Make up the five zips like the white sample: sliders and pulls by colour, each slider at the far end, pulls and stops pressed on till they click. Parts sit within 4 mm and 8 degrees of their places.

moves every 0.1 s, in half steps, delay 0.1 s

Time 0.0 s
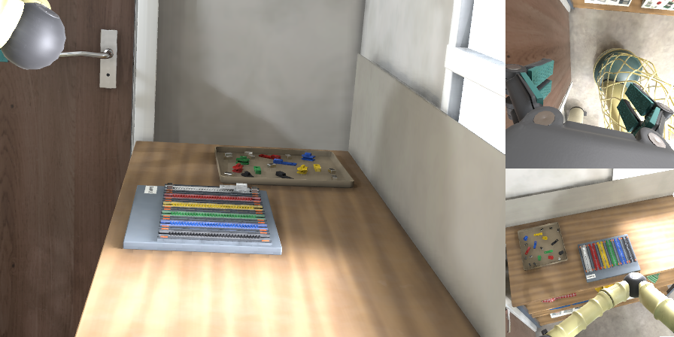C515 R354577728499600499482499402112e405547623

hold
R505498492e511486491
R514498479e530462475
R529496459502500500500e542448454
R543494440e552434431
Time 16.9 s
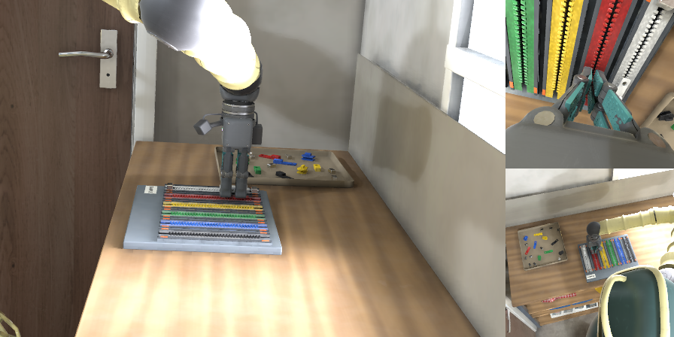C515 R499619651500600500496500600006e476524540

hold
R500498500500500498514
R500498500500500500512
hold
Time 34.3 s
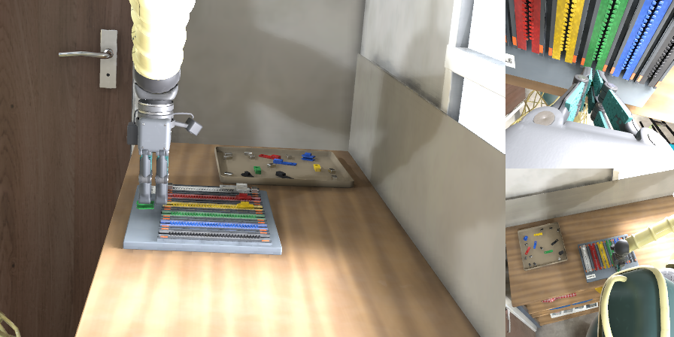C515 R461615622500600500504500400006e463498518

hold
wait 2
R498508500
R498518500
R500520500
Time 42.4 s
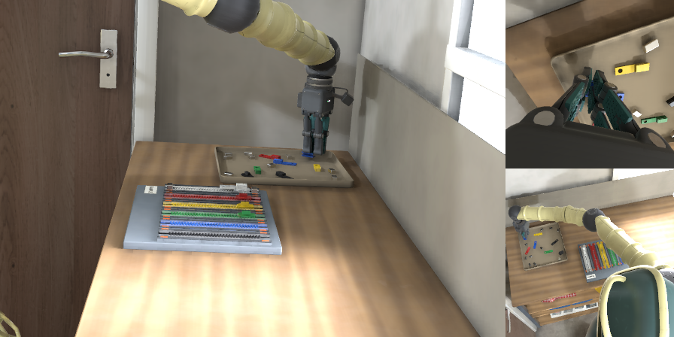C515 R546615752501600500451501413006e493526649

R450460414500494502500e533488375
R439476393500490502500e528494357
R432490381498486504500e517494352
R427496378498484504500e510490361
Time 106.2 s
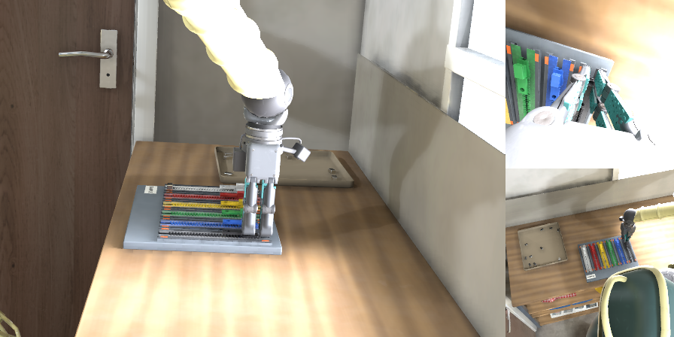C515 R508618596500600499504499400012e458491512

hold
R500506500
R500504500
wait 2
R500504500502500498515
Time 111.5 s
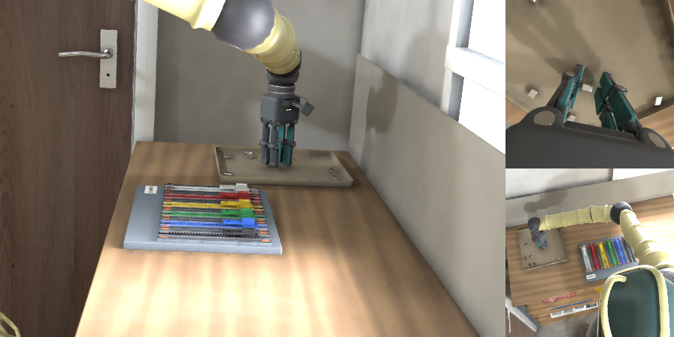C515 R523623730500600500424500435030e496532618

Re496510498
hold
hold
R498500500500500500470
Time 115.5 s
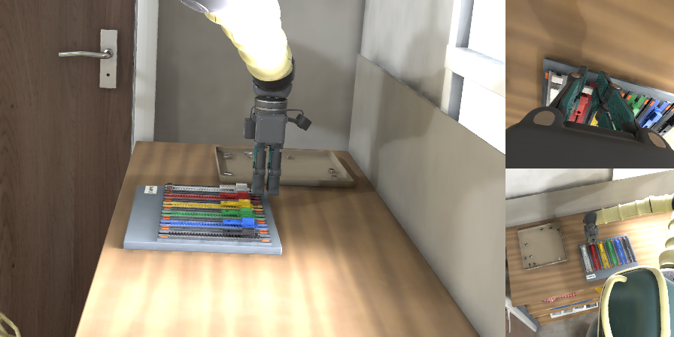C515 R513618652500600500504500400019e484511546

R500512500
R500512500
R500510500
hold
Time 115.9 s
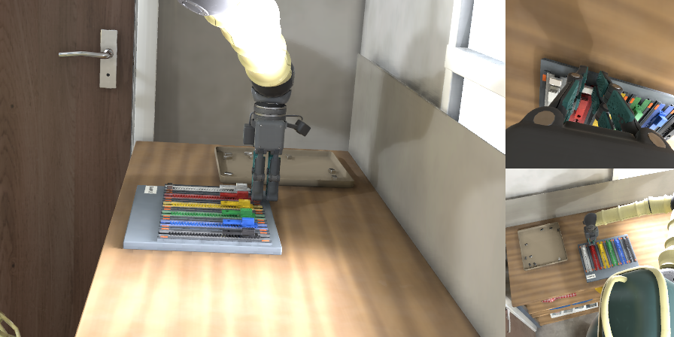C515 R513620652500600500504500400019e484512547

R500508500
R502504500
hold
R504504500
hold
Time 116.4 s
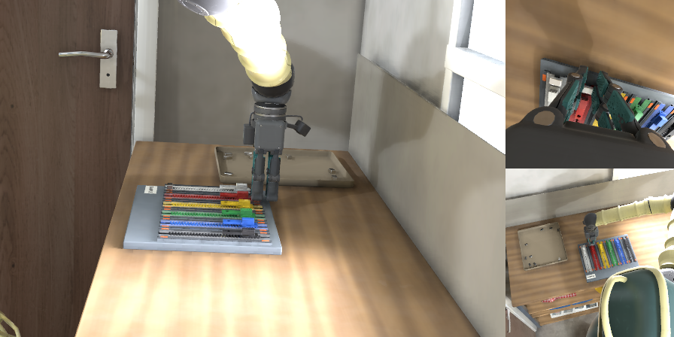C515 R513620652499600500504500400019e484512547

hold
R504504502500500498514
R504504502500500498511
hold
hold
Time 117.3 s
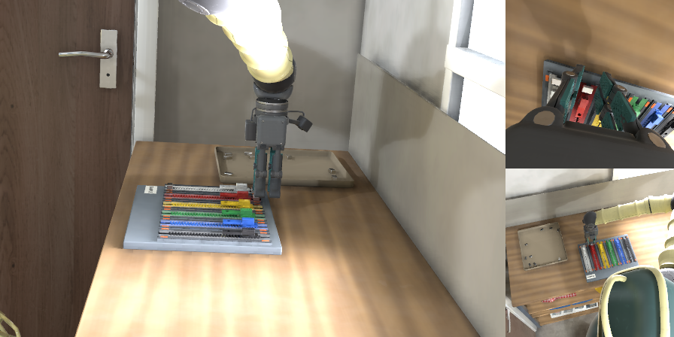C515 R515614655500600500498500400030e484511547

R532464566500550500500e524510548
R536478573500578500500e527518560
R539488575500594500500e528522568
R539492577500598500500e524528568
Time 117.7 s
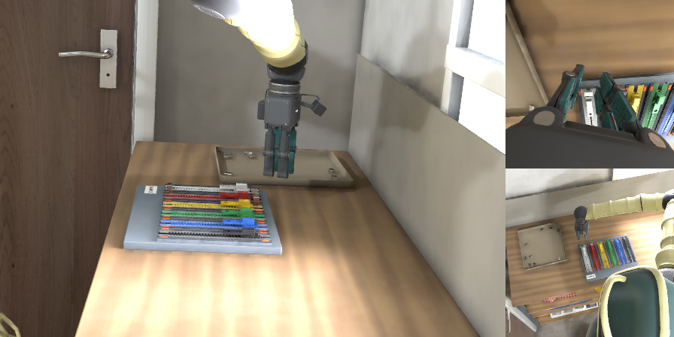C515 R524609671500600500443500418030e490515559

R537494577500598500500e522528570
R537498577500598500500e520526571
R537498577500598498500e518524575
R539498577502600498500e514526573
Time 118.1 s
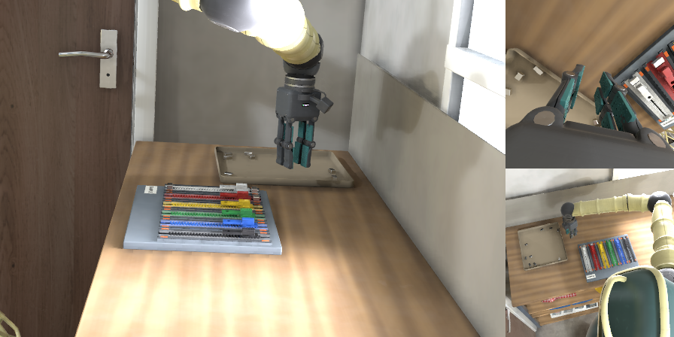C515 R531609685499600499405499469030e494520575

R537498575502600498500e512526573
R537500575500598500500e510522575
R539500577500598498500e509520582
R539500577500600498500e505524582
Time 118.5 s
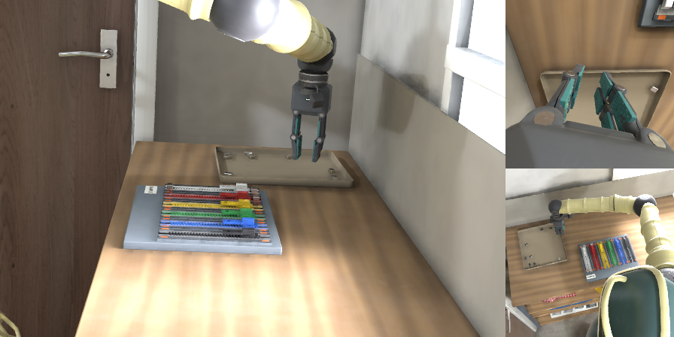C515 R540609704499600500413500550030e497526593

R537502577502598498500e501526582
R539506577502596498500e499522586
R539514575500578498500e498518595
R536526573500548498500e494518595
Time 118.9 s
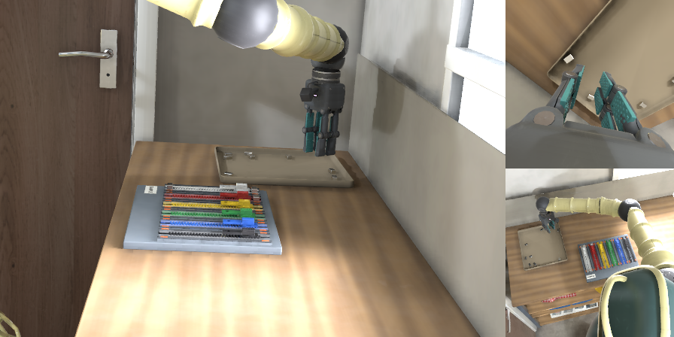C515 R549612720499600500459500591030e497530612

R529530560500522498500
R517530535
R507524513
hold
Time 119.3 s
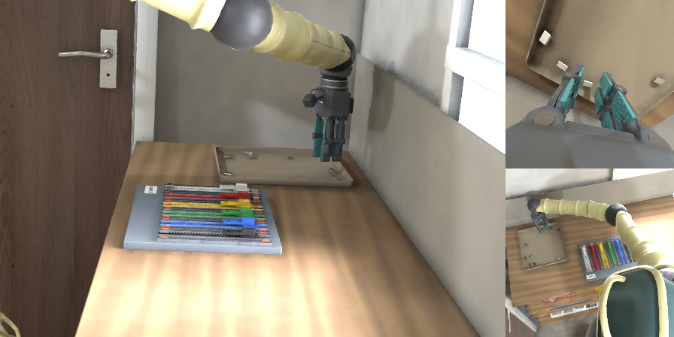C515 R552617727499600500464500593030e495533625

hold
hold
hold
R500510500
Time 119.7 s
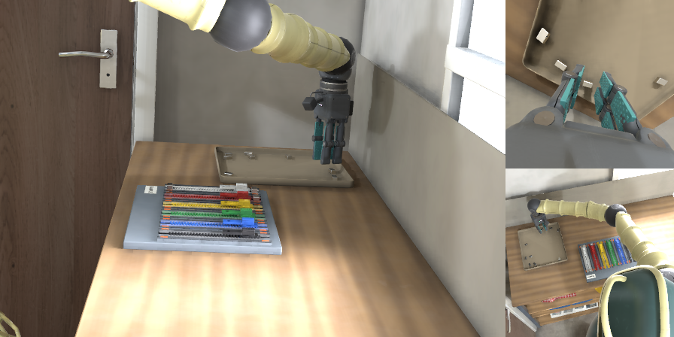C515 R552617727500600500464500593030e495533624

R500520502
R500524502
R500520502
R500516500
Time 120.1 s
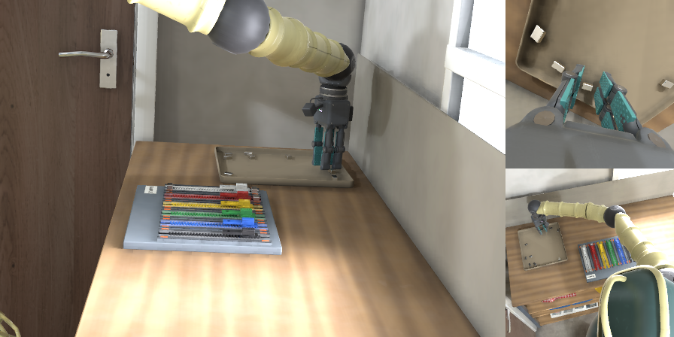C515 R552622727500600500464500593030e494535626

R498510500
hold
R498502500
R498500500500502500470
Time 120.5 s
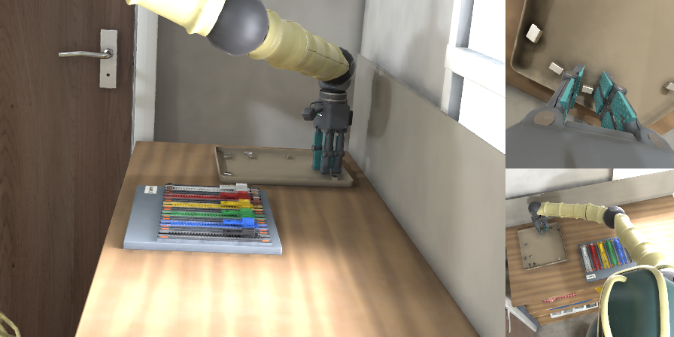C515 R552623727500600500464500593030e494535626

hold
hold
R500500500
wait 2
R498478500
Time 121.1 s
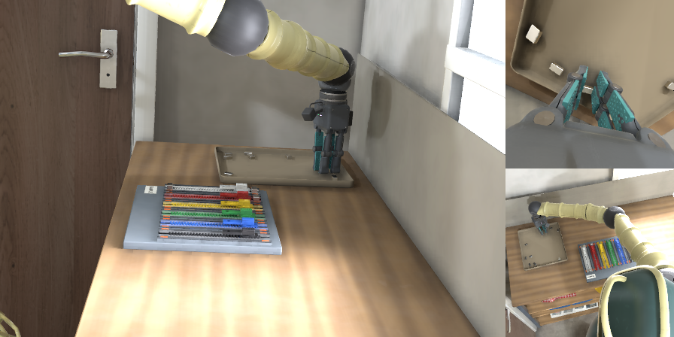C515 R552624727500600500465500594019e494535626

R498456496500498500500
R490442475500486500500e512480453
R478444450500468500500e511480423
R468458426500438500500e512476403
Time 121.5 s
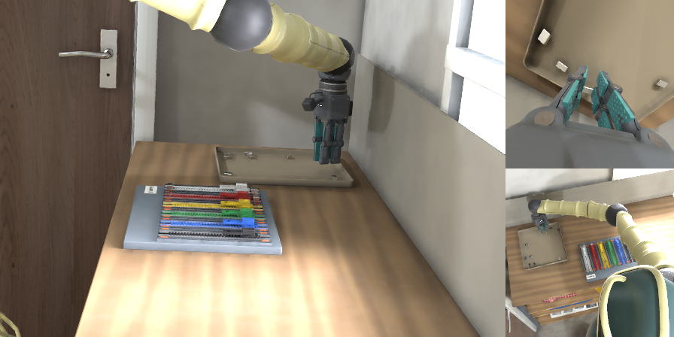C515 R551615723500600500458500591019e496531616

R462472413500412502500e507474395
R460486407498402502500e501476394
R460492407498400502500e497472398
R458496405498398502500e494474402
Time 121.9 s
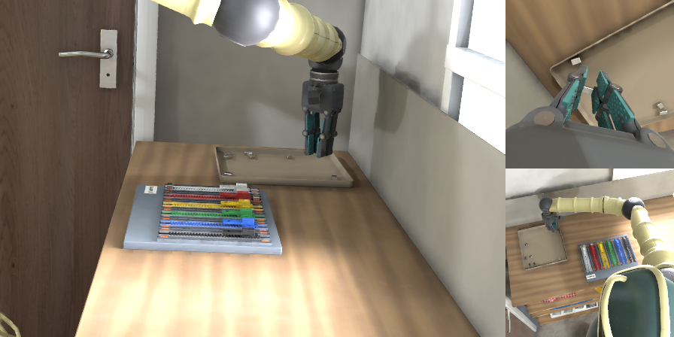C515 R543609705501600500412501548019e497526594

R458498405498398502500e487474401
R458500405498398502500e484474403
R460500405498398502500e480472405
R460500405498398502500e478468410
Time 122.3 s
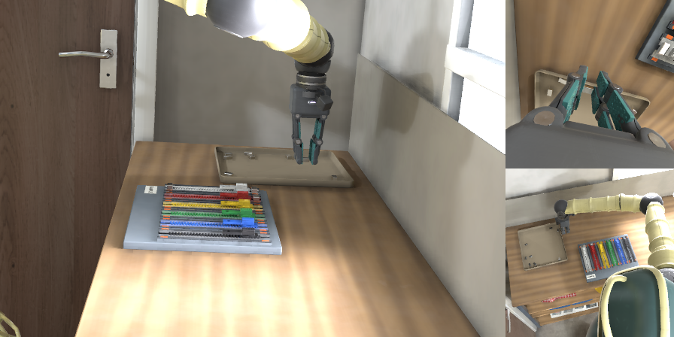C515 R533609682501600500406501466019e494520573

R458500405500398500500e474468410
R458500405500398500500e470468412
R458502405498398502500e469468418
R458504403498400502500e465468419
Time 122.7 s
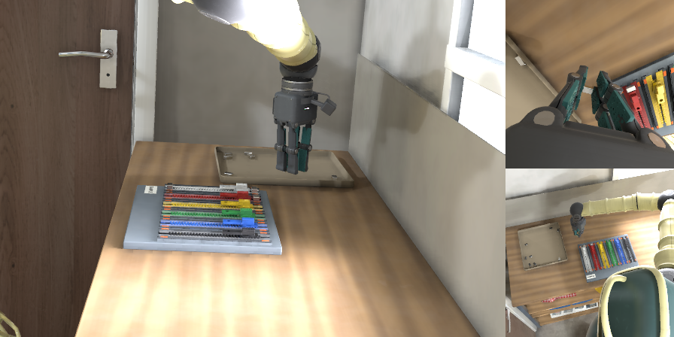C515 R525609664501600501447501415019e488513554

R458506403498408500500e461468419
R460510409498436500500e459472425
R463518419498468502500
R473524444500488502500
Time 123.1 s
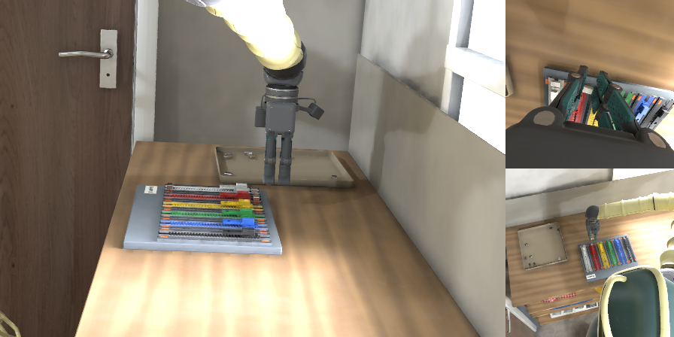C515 R515612642500600500503500400019e479507538

R487522471
R493514491
R498506498
hold
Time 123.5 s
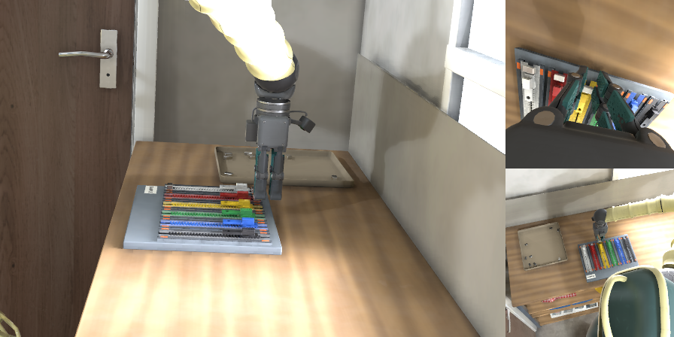C515 R514615638500600500504500400019e478506535

hold
R498510500
R498520500
R498520502
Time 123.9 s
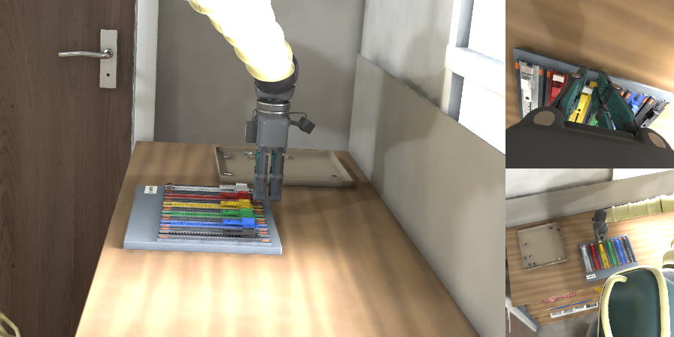C515 R514617638500600500504500400019e478507536

R500514502
R500512502
R500512500
R500510500
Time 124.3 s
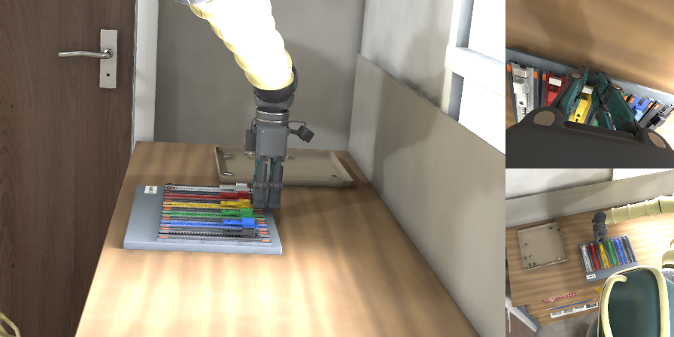C515 R514619638500600500504500400019e478508537

hold
R500508500
R500504500
R502504500
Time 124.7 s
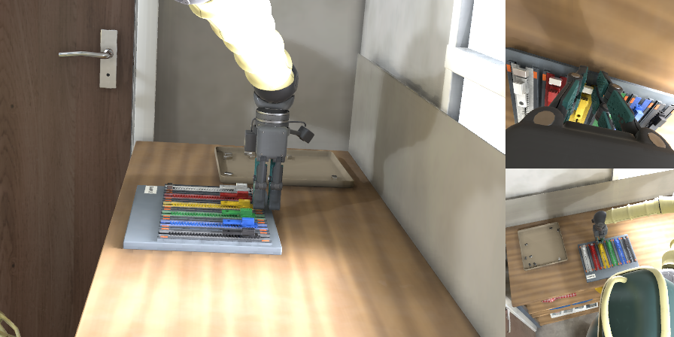C515 R514620638499600500504500400019e478508537

R504504500
hold
hold
R504504500500500498515
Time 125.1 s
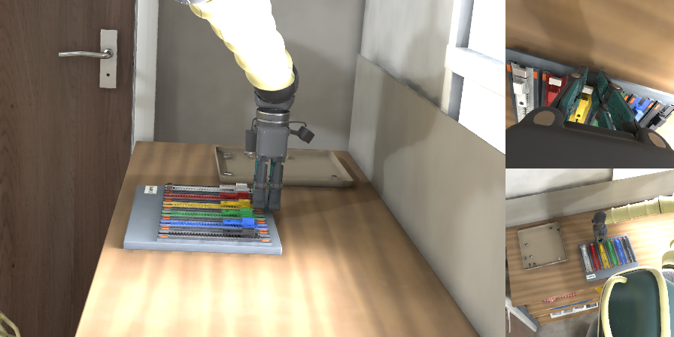C515 R514620638499600500504500400019e479508537

R504504500500500498511
hold
hold
hold
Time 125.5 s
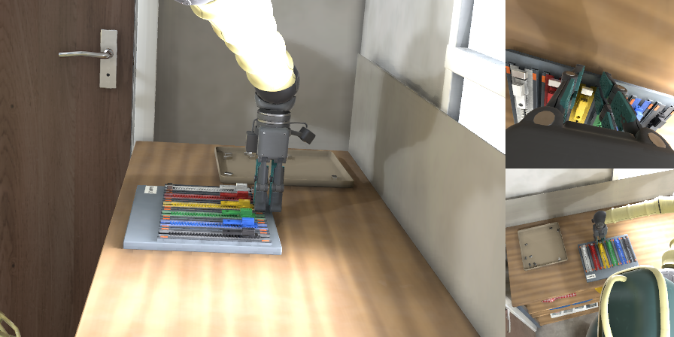C515 R514620638499600500504500400030e479508537

hold
R500490502
R501472506
R502458524
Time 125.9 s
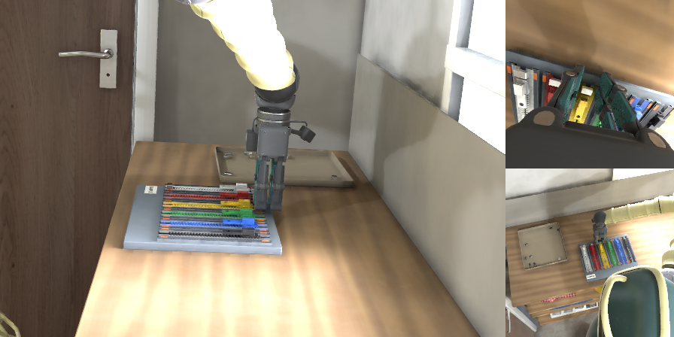C515 R515616639500600500504500400030e479507537

R506456552
R513464585500496500500e533520555
R520476611500492500500e543532581
R521488627498492500500e551536602
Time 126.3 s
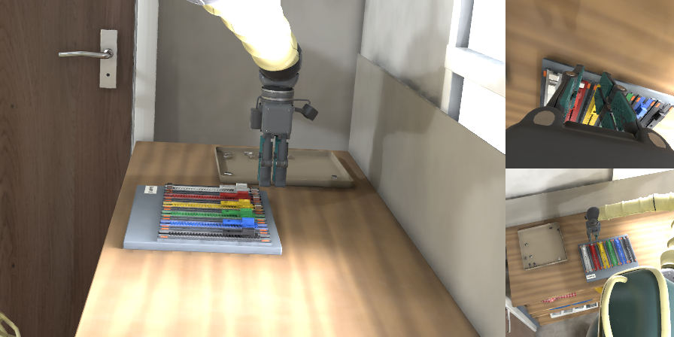C515 R517610655500600500507500400030e485510547

R523492632500490498500e550534612
R522496635500490498500e544534617
R522496635500490500500
R522498635500490500500
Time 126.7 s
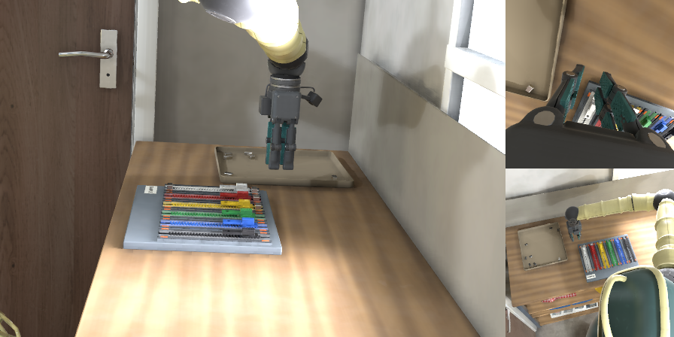C515 R522609683499600500514500401030e494517572

R524498634500490498500
R522500635500490498500e521520627
R522498635502490498500e513522627
R522500635502490498500e507516630
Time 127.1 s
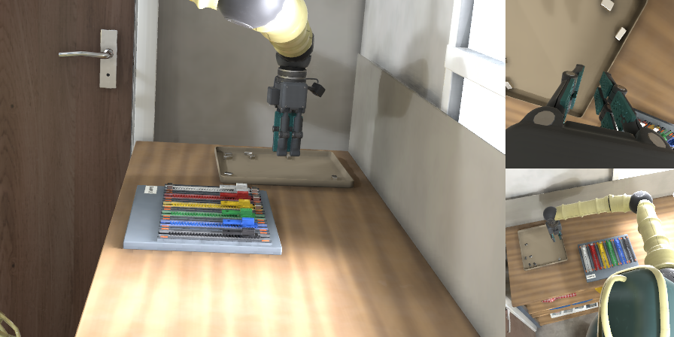C515 R528609716499600500522500403030e499521600

R521500633502490498500e501514632
R521502633500490498500e491514635
R521506631500492498500
R520516619502494498500
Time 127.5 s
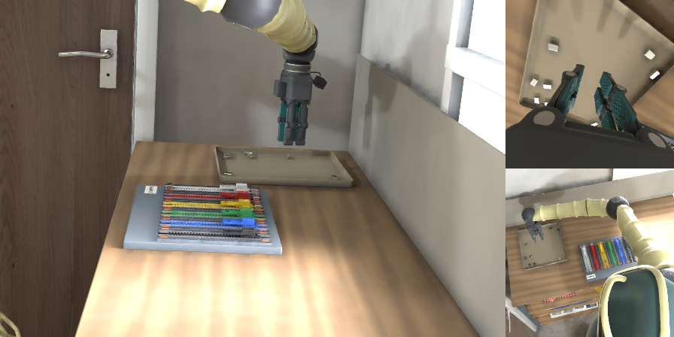C515 R532610741499600499528500404030e498524630

R516526599502496498500
R512532567
R507532536
R505526512
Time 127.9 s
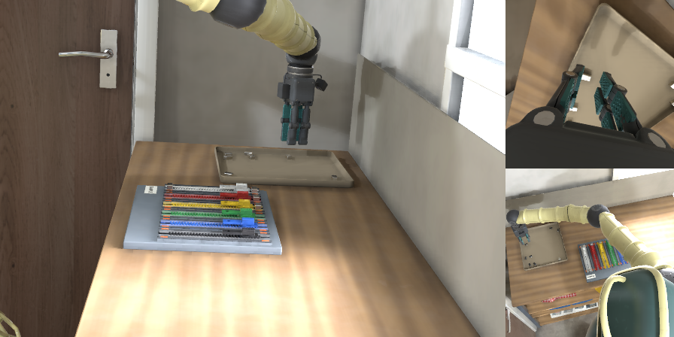C515 R535616757499600499530500405030e492526650

R502514502
R500504498
hold
hold
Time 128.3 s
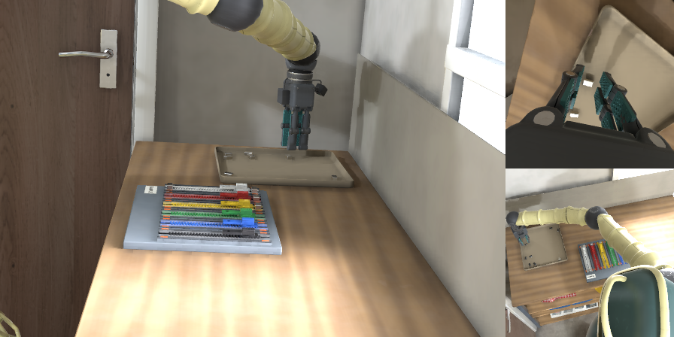C515 R535618757500600500530500405030e492527650

hold
hold
R502500498
hold
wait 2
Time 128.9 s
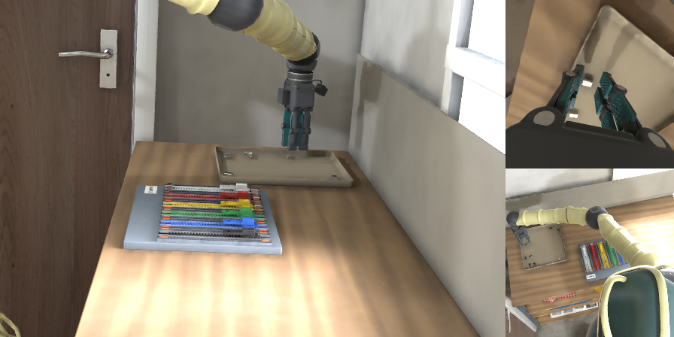C515 R535618757500600500530500405030e492527650

R496504500500500500494
R496508500500498500500
R496512500
R500514502
R500518502
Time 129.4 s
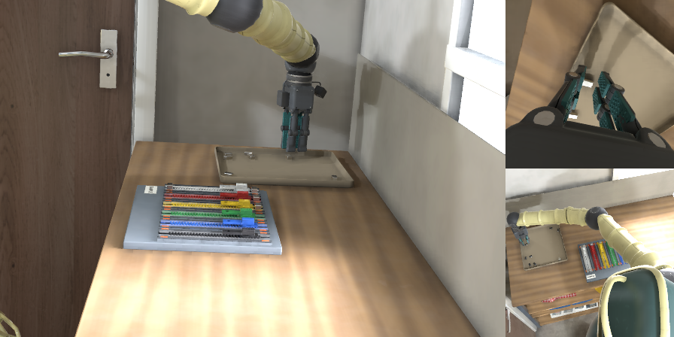C515 R535620757500600500531500405024e491528651

R500518500
R498514500
R498508500
R498504500
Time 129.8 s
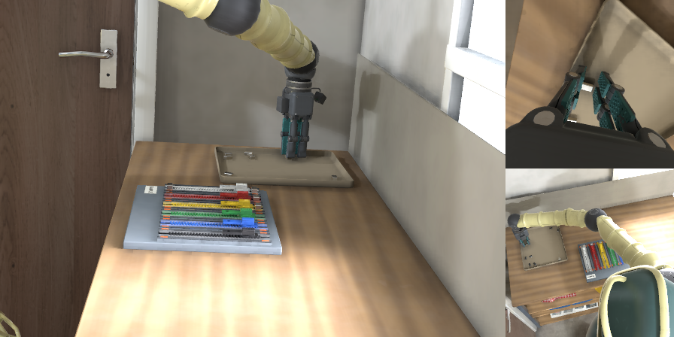C515 R535623757500600500531500405024e491530651

R500502500
R500502500500500500476
hold
hold
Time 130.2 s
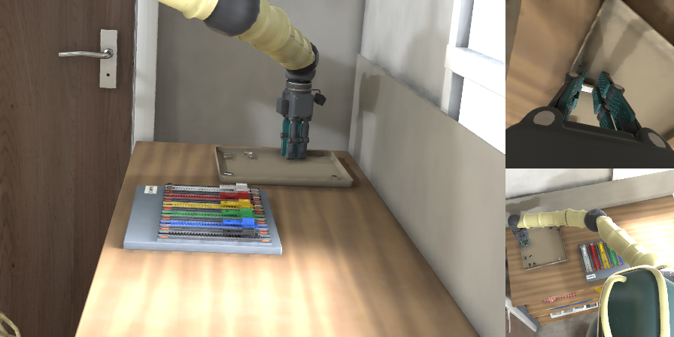C515 R535624757500600500531500405021e490530652

hold
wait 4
R498498502
hold
hold
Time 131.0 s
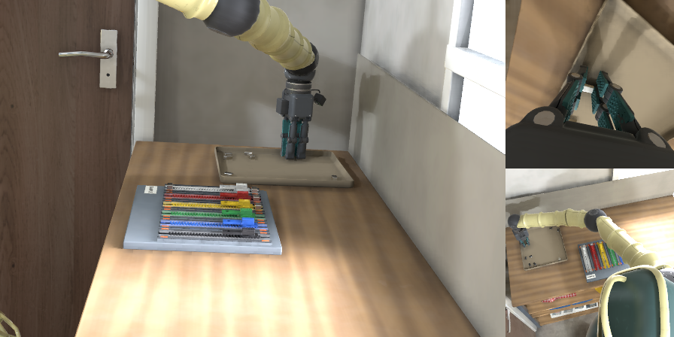C515 R535624757500600500531500405019e490530652

hold
R498478498
R497458494e512486479
R498442472e522480452
R493444442500502500500
